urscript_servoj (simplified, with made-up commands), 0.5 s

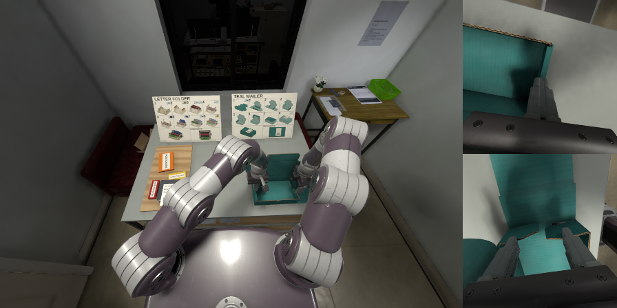R joints 26 49 23 93 0 15 -119, 406 -357 73, 0 0 -100, -100 -4 0, 69. L joints -42 67 3 77 8 37 38, 394 -142 80, -10 -2 -99, -4 100 -2, 0. Torso joints 854. Base. Camera 14 -2 873, 61 -2 -79, -4 -100 0
right: servoj([0.4528, 0.8576, 0.3935, 1.6288, 0.0033, 0.2600, -2.0712])
right: rq_move(68)
left: servoj([-0.7409, 1.1706, 0.0548, 1.3433, 0.1391, 0.6377, 0.6686])
left: rq_move(255)
set_torso([0.854])
set_base([0.000, 0.000, 0.0000])

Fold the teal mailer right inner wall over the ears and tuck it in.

right: servoj([0.4540, 0.8813, 0.3936, 1.6116, -0.0034, 0.2629, -2.0667])
right: rq_move(65)
left: servoj([-0.7405, 1.2029, 0.0552, 1.3151, 0.1402, 0.6351, 0.6667])
left: rq_move(254)
set_torso([0.853])
set_base([0.000, 0.000, -0.0002])
